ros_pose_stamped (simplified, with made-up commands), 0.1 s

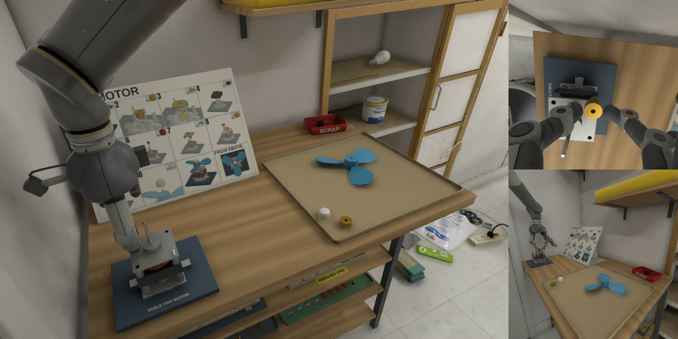R 573 521 113, 0 0 -100, 100 6 0, 27, tips 0 -26 176, 30 112 167, 0 24 178, -30 113 167. Base. Camera 117 463 488, 78 -32 -55, -41 -91 -5
pose: {position: {x: 0.5731, y: 0.5214, z: 0.1134}, orientation: {x: 0.687, y: 0.727, z: 0.001, w: 0.001}}
gripper: {position: 0.0271}
thumb: {thumb_x: 0.0000, thumb_y: -0.0263, thumb_z: 0.1756}
index: {index_x: 0.0303, index_y: 0.1118, index_z: 0.1671}
middle: {middle_x: 0.0000, middle_y: 0.0242, middle_z: 0.1782}
ring: {ring_x: -0.0303, ring_y: 0.1128, ring_z: 0.1667}
base: {forward: 0.0000, left: 0.0000, turn_left: 0.000}

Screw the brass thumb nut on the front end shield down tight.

pose: {position: {x: 0.5733, y: 0.5207, z: 0.1133}, orientation: {x: 0.688, y: 0.726, z: 0.001, w: 0.001}}
gripper: {position: 0.0282}
thumb: {thumb_x: 0.0000, thumb_y: -0.0265, thumb_z: 0.1756}
index: {index_x: 0.0303, index_y: 0.1223, index_z: 0.1592}
middle: {middle_x: 0.0000, middle_y: 0.0241, middle_z: 0.1781}
ring: {ring_x: -0.0303, ring_y: 0.1228, ring_z: 0.1587}
base: {forward: -0.0001, left: 0.0000, turn_left: 0.000}
